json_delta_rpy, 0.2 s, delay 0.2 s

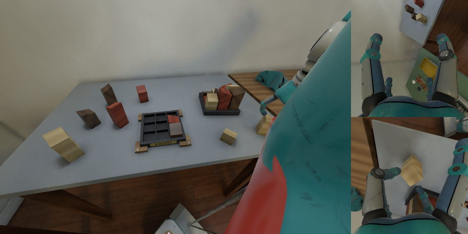R 96 -503 89, 6 -16 -99, 94 34 0, 49, tips 0 -32 122, 96 0 109, 0 31 122, -92 0 112. L 264 404 393, 65 -55 -52, -75 -55 -36, 126, tips 0 73 123, 73 0 123, 0 -73 123, -73 0 123. Base. Head -46 43. Camera 133 -59 353, 51 -52 -68, -72 -70 0

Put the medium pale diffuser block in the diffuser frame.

{"right": {"position": {"x": 0.3, "y": 0.4, "z": -12.6}, "grip": 0.43}}
